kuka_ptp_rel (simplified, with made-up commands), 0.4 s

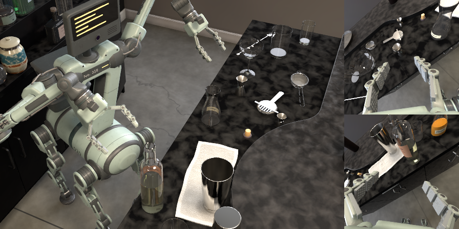R joints 110 60 -68 102 -92 83 -108, 615 -251 169, 70 23 -68, -24 -82 -52, 116. L joints 22 131 10 123 -70 62 30, 477 348 158, 70 13 -70, -3 -98 -21, 73. Torso joints 269. Camera 1415 -815 1119, -54 53 -66, 70 71 0

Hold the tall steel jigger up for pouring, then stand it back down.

R: PTP_REL {A1 -1.32, A2 -2.22, A3 -4.31, A4 -0.48, A5 -12.47, A6 -3.46, A7 -17.97}
L: PTP_REL {A1 -4.02, A2 0.01, A3 -2.37, A4 4.89, A5 -15.98, A6 -7.92, A7 24.23}
L: GRIP(71.9)
SET_torso({t1 -1.3})
